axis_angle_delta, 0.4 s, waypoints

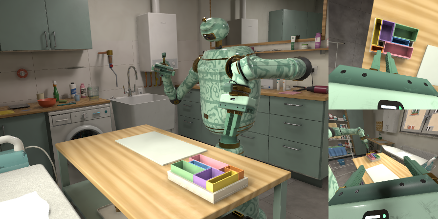R 374 -85 350, 30 95 -7, 92 -27 30, 110. L 367 646 175, 32 11 -94, 34 -94 0, 15. Base. Camera 796 1390 425, -27 -94 -19, -96 28 -5

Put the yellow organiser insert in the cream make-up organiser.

done
